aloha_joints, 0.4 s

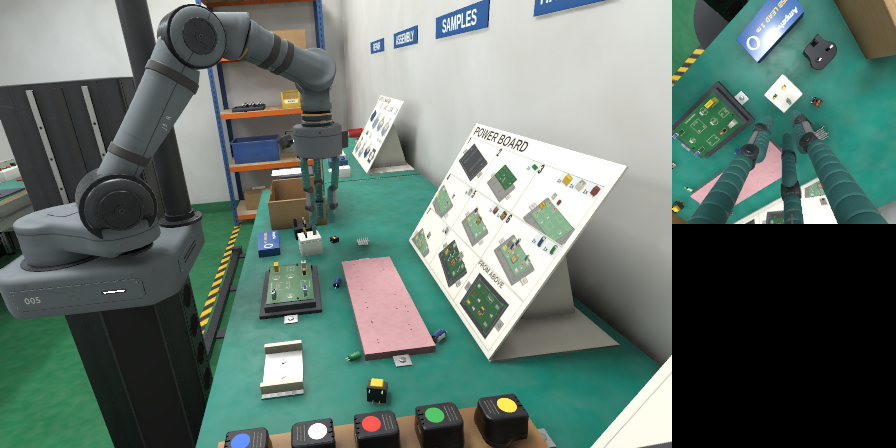R joints -62 -57 29 86 -21 79 3, -58 471 94, 0 -4 -100, -100 -6 0, 31. Torso joints 663. Base. Camera 775 440 396, -93 7 -36, 10 99 -7
[-1.079, -0.998, 0.499, 1.509, -0.369, 1.381, 0.044, 0.24, 0.663, 0.000, 0.000, 0.000]

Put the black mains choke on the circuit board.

[-1.185, -0.950, 0.583, 1.358, -0.406, 1.428, -0.515, 0.24, 0.663, 0.000, 0.000, 0.000]
